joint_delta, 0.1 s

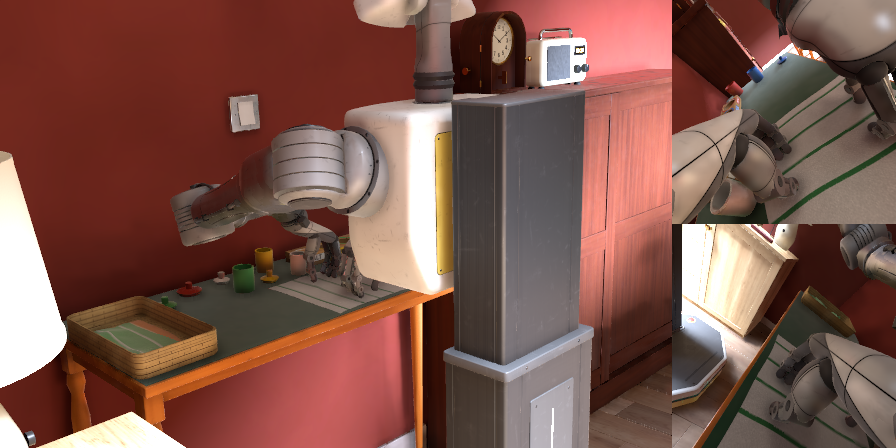R joints 27 66 -43 132 83 -58 -31, 442 -207 16, 0 1 -100, 2 100 1, 34, tips 14 23 134, 25 75 136, 7 73 135, -12 73 131. L joints 71 11 -72 77 81 -51 -18, 596 -214 16, 0 -1 -100, 2 100 -1, 35, tips 14 -23 134, 25 -76 136, 7 -74 135, -11 -71 132. Torso joints 691. Base. Camera -801 976 596, 73 -64 -24, -67 -74 -4

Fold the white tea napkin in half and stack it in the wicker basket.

R498499499498500500498489t501504500i500492499m500495500r500495500 L499499500497501500497490t501495500i500507500m500505500r500506500 B500500500
